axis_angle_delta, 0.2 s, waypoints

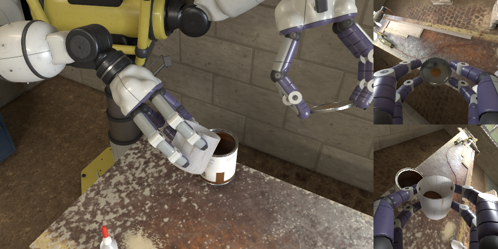R 654 441 170, 25 75 -61, 85 13 51, 91, tips 30 -58 235, 29 58 235, -29 58 235, -29 -56 235. L 661 728 338, 51 29 -81, 9 -95 -29, 84, tips 30 55 234, 29 -55 234, -29 -54 234, -29 55 234. Camera 1295 553 779, -75 -14 -64, -18 98 -1

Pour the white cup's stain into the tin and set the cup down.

right position: 0.2 1.3 0.8; rotation: -0.37 -0.67 0.64 11.2; gripper: 7.6; thumb: 0.0 0.9 -0.1; index: 0.0 -1.4 -0.2; middle: 0.0 -1.4 -0.2; ring: 0.0 1.4 -0.2
left position: 0.0 0.0 0.0; rotation: -0.04 0.97 -0.23 0.3; gripper: 6.9; thumb: -0.1 -0.9 -0.1; index: 0.2 1.5 -0.2; middle: 0.2 1.2 -0.1; ring: 0.2 -1.4 -0.2
